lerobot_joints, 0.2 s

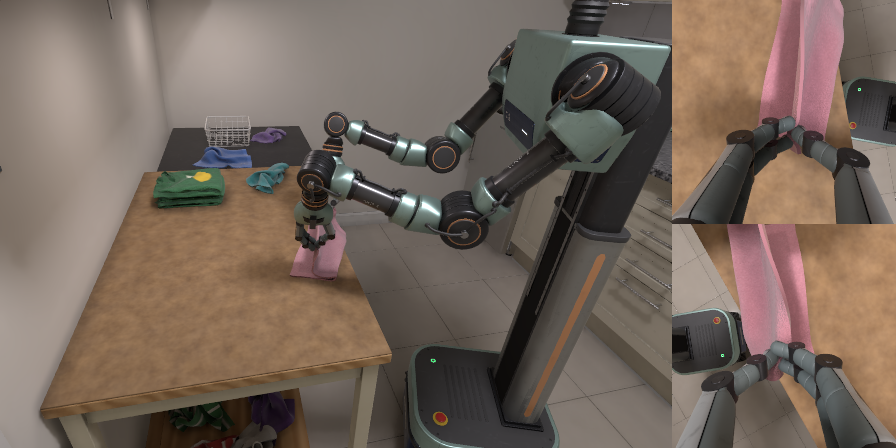R joints 30 -10 78 11 -103 14, 574 -87 94, 4 33 -94, 99 -12 0, 0, tips 0 -15 145, 12 -6 143, -12 0 146. L joints 29 -6 80 12 -102 13, 581 122 94, 8 -31 -95, -99 -13 -4, 0, tips 0 16 145, 12 4 145, -12 4 144. Torso joints 741. Base. Camera 451 944 632, 7 -86 -50, -99 -12 5
{"right_j1.pos": 29.6, "right_j2.pos": -10.0, "right_j3.pos": 77.7, "right_j4.pos": 10.7, "right_j5.pos": -103.1, "right_j6.pos": 14.1, "right_grip.pos": 0, "right_thumb_x.pos": 0.0, "right_thumb_y.pos": -14.6, "right_thumb_z.pos": 145.2, "right_index_x.pos": 11.5, "right_index_y.pos": -5.8, "right_index_z.pos": 142.9, "right_middle_x.pos": -11.5, "right_middle_y.pos": 0.2, "right_middle_z.pos": 146.3, "left_j1.pos": 28.8, "left_j2.pos": -6.2, "left_j3.pos": 79.7, "left_j4.pos": 12.5, "left_j5.pos": -102.5, "left_j6.pos": 12.9, "left_grip.pos": 0, "left_thumb_x.pos": 0.0, "left_thumb_y.pos": 16.2, "left_thumb_z.pos": 144.5, "left_index_x.pos": 11.5, "left_index_y.pos": 3.8, "left_index_z.pos": 145.3, "left_middle_x.pos": -11.5, "left_middle_y.pos": 3.7, "left_middle_z.pos": 144.4, "t1.pos": 740.8, "forward.pos": 0.0, "left.pos": 0.0, "turn_left.pos": 0.0}

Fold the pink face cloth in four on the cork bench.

{"right_j1.pos": 32.1, "right_j2.pos": -10.7, "right_j3.pos": 71.2, "right_j4.pos": 7.2, "right_j5.pos": -98.7, "right_j6.pos": 14.2, "right_grip.pos": 0, "right_thumb_x.pos": 0.0, "right_thumb_y.pos": 1.4, "right_thumb_z.pos": 138.2, "right_index_x.pos": 11.5, "right_index_y.pos": -10.8, "right_index_z.pos": 140.9, "right_middle_x.pos": -11.5, "right_middle_y.pos": -12.8, "right_middle_z.pos": 140.3, "left_j1.pos": 31.3, "left_j2.pos": -6.8, "left_j3.pos": 73.3, "left_j4.pos": 9.5, "left_j5.pos": -98.3, "left_j6.pos": 13.3, "left_grip.pos": 0, "left_thumb_x.pos": 0.0, "left_thumb_y.pos": 6.9, "left_thumb_z.pos": 141.2, "left_index_x.pos": 11.5, "left_index_y.pos": 9.9, "left_index_z.pos": 142.1, "left_middle_x.pos": -11.5, "left_middle_y.pos": 8.8, "left_middle_z.pos": 142.1, "t1.pos": 740.8, "forward.pos": 0.1, "left.pos": 0.0, "turn_left.pos": 0.0}
